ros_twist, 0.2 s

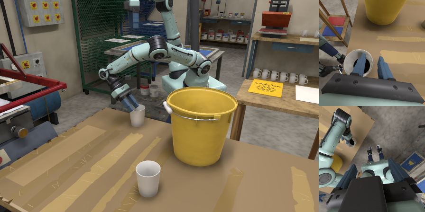R 297 20 498, 0 0 -100, 0 -100 0, 94. L 360 246 118, -50 49 -72, 76 64 -9, 36. Camera 589 1320 639, -30 -86 -42, -95 32 2

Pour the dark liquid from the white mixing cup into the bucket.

right_twist: {linear: {x: 0.000, y: 0.000, z: 0.000}, angular: {x: 0.00, y: 0.00, z: 0.00}}
right_gripper: {position: 0.094}
left_twist: {linear: {x: 0.003, y: 0.002, z: -0.091}, angular: {x: 0.00, y: 0.00, z: 0.00}}
left_gripper: {position: 0.036}
